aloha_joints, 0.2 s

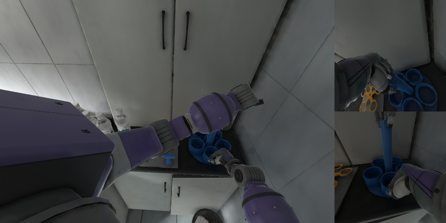R joints 36 5 -49 67 33 -36 37, 473 120 843, -11 55 -83, 98 19 0, 0, tips 15 41 124, 17 52 125, 6 45 63, -10 43 56. L joints 55 11 -36 76 -3 -104 75, 566 175 1009, 0 -1 -100, -60 -80 0, 40, tips 15 -19 124, 24 -74 125, 6 -74 125, -10 -40 66. Torso joints 541. Base. Head 40 40. Camera 66 55 1445, 59 49 -64, 64 -77 0
[0.959, 0.201, -0.623, 1.329, -0.044, -1.815, 1.301, 0.42, 0.015, -0.019, 0.124, 0.024, -0.074, 0.125, 0.006, -0.074, 0.125, -0.010, -0.040, 0.066, 0.626, 0.084, -0.847, 1.168, 0.574, -0.632, 0.654, 0.00, 0.015, 0.041, 0.124, 0.017, 0.052, 0.125, 0.006, 0.045, 0.063, -0.010, 0.043, 0.056, 0.541, 0.000, 0.000, 0.000, 0.698, 0.700]

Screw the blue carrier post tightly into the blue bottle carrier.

[0.994, 0.139, -0.615, 1.226, -0.108, -1.885, 1.410, 0.42, 0.015, -0.019, 0.124, 0.024, -0.074, 0.125, 0.006, -0.074, 0.125, -0.010, -0.040, 0.066, 0.625, 0.084, -0.846, 1.170, 0.572, -0.634, 0.656, 0.00, 0.021, 0.068, 0.111, 0.021, 0.027, 0.112, 0.006, 0.045, 0.063, -0.010, 0.043, 0.056, 0.541, 0.000, 0.000, 0.000, 0.697, 0.699]
